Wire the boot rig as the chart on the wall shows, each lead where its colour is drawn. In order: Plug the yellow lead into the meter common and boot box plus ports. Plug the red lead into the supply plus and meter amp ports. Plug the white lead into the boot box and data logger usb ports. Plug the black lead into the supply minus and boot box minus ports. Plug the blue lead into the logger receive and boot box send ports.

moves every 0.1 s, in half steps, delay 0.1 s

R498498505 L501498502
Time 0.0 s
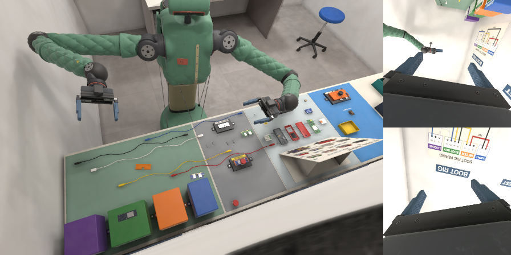C561 R427649339522507403588541523110e320671471 L585692375404507474525492404110e694744487

R498494505 L501496502
R498488505e502478499 L502490504e497496493
R498480505e502470499 L502480504e498486495
R498472505e501464497 L502472504e498478495
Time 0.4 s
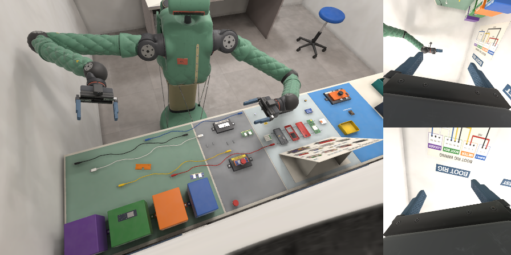C561 R427647339522507403588541523110e320669471 L585690375404507474525492404110e694742487

R498466505e501456497 L499466503e497472493
R498458505e502446499 L499458503e497464493
R500448504e503436501 L501450502e497458493
R500442504e505428502 L502442504e498456490
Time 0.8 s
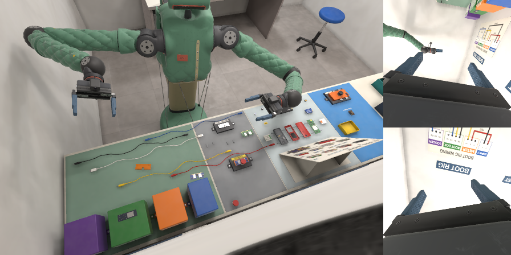C561 R427639339522507403588541523110e320660471 L585681375404507474525492404110e694734487

R498446505e503432503 L502446504e498458490
R498452505e503438501 L502450504e498460490
R498458505e504448498 L501458502e497464493
R497458503e504448498 L501460502e497466493
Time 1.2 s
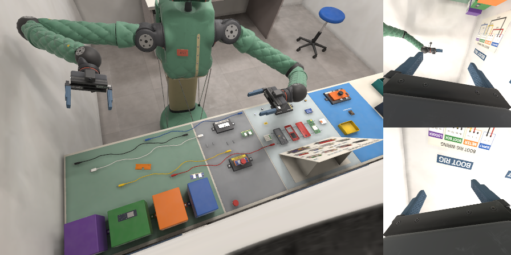C561 R427629339522507403588541523110e320650471 L585671375404507474525492404110e694724487

R497458503e504448498 L501460502e497466493
R500458504e503448497 L502458504e497466493
R501462506e503450497 L502460504e495468494
R498456505e502444499 L502456504e497462493
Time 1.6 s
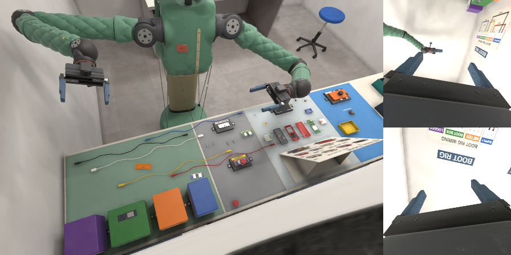C561 R427620339522507403588541523110e320641471 L585663375404507474525492404110e694716487

R498456505e502446499 L500458504e497462493
R498458505e504446498 L500458504e497464493
R498458505e504446498 L501458502e497464493
R498458505e503448497 L501458502e497464493
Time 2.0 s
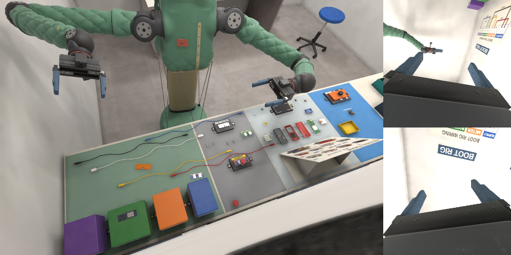C561 R427612339522507403588541523110e320633472 L585654375404507474525492404110e694707487

R498456505e503448497 L501458502e497464493
R498454505e504444498 L502456504e497464493
R498456505e504444498 L502456504e497464493
R498458505e503446497 L502458504e497464493
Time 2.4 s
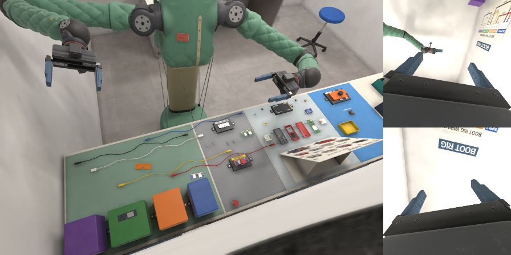C561 R427603339522507403588541523110e320624472 L585645375404507474525492404110e694698487

R498458505e503446497 L502458504e497464493
R498456505e503444497 L501456502e497464493
R498452505e504440498 L501452502e496460491
R498452505e504442498 L500454504e497460493
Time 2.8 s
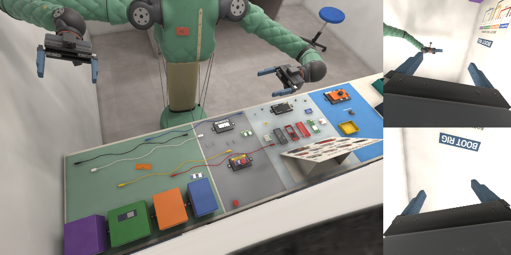C561 R427594339522507403588541523110e320616471 L585637375404507474525492404110e694690487

R498454505e504444498 L500456504e497462493
R498456505e504444498 L502458504e496464491
R498458505e504444498 L502458504e496464491
R498456505e504444498 L502456504e496464491
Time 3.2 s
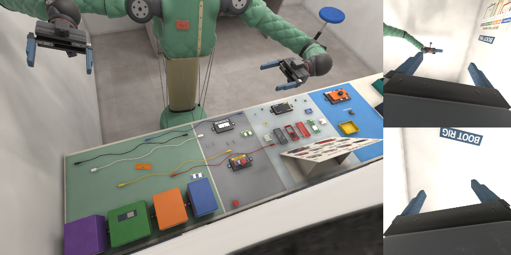C561 R427585339522507403588541523110e320607471 L585628375404507474525492404110e694681487

R498460505e503448497 L502458504e496466491
R498460505e503448497 L502460504e496466491
R498460505e503448497 L501462502e497466493
R498462505e501452497 L501464502e495466494
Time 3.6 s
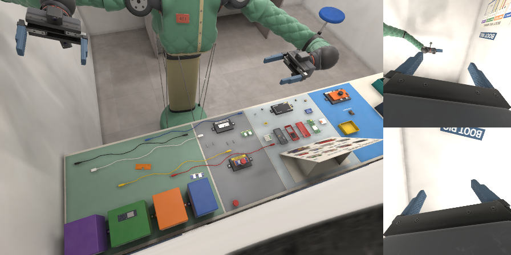C561 R427577339522507403588541523110e320599471 L585620375404507474525492404110e694672487

R498472505e500462496 L502470504e494472496
R499482507e501472497 L500482504e496484495
R499488507 L500490504
R498494505
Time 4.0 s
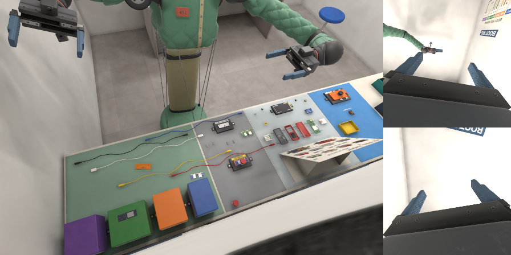C561 R427574339522507403588541523110e320596471 L585616375404507474525492404110e694668488

hold
hold
hold
R494498505498502495500 L499504503501500497500
R488502503495504489500 L498514501501498493500
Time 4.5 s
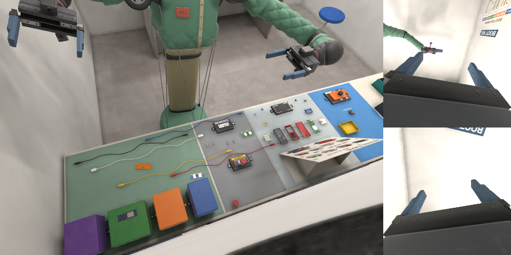C561 R427573339522507403588541523110e319597470 L585616375404507474525492404110e694667488

R482510499492506477500 L497528499505498487500
R476518496489510466500 L495542498507496481500
R468526493485512456500 L491556495509496476500
R465530492483514453500e512624468 L491564495510496474500
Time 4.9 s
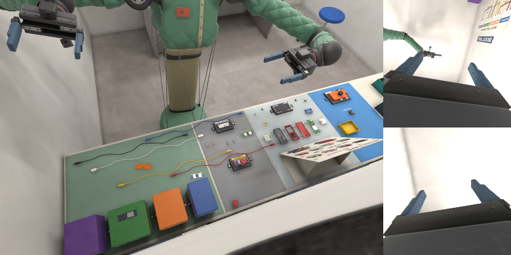C561 R424576337517497401596525515110e320620463 L584624374406518473527493404110e696662488

R466536493482516451500e515600476 L494566496511496471500
R469536494481518449500e519588474 L495566498510496469500
R472540495479518450500e525596469 L495566498510496469500
R474542492478518453500e533600461 L497566497509496472500
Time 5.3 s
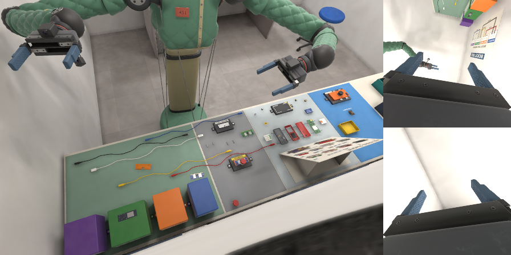C561 R417584334501481402599490503110e323641459 L582638372412539473528495404110e698656486

R475550489478518453500e540606458 L496568495508496470500
R475554489478518451500e546610457 L496566495508496470500
R479558492478518453500e565634455 L496562495509496472500
R481560493479518454500 L495562498509496472500
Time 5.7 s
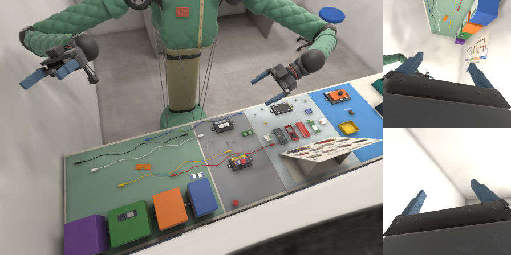C561 R412596331480469407590456495110e332663452 L581653371424559473530495405110e697656481

R485568491479520454500 L496564500508496470500
R488576492477522453500 L496564500508496470500
R493578494476522456500 L497562499508496470500
R495582494477522455460 L497562499506496471460
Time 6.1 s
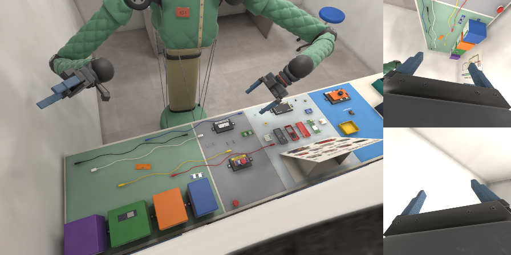C561 R409611329456466417569428493110e354697446 L580667370439575476531495405110e695657474

R498588495477522455460e628616477 L497564499506498471460
R499590494476522456460e628602481 L495562498506498471460
R502594495475524454460e631592484 L495562498506496469460
R504596494475524454460e631580484 L495562498506496469460
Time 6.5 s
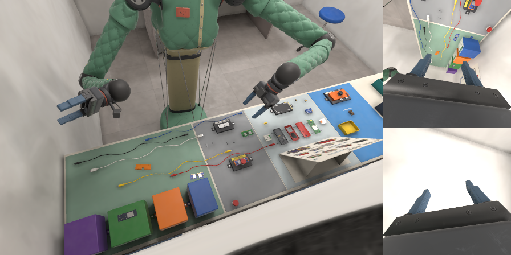C561 R409631327433471431541409498065e381719444 L579681369457588479532493405064e691660466

R505596496476522456465 L497560499506498471469
R505598496476522456500 L497562499505498472500
R507596497476522456500 L497560497505496472500
R510598498475524454500e618540488 L495560498505496472500
